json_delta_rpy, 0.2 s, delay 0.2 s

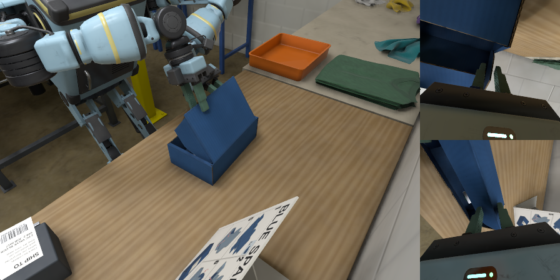R 614 -55 190, 39 -1 -92, 92 0 39, 32. L 582 104 126, 93 7 -35, -9 99 -5, 20. Base. Camera 1026 -458 595, -50 54 -68, 75 66 -4

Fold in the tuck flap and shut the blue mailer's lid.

{"right": {"position": {"x": -3.4, "y": -0.3, "z": -3.8}, "rotation": {"roll": -0.1, "pitch": -2.2, "yaw": -0.1}}, "left": {"position": {"x": -5.8, "y": 15.8, "z": 6.5}, "rotation": {"roll": 0.5, "pitch": 6.0, "yaw": -1.0}}}
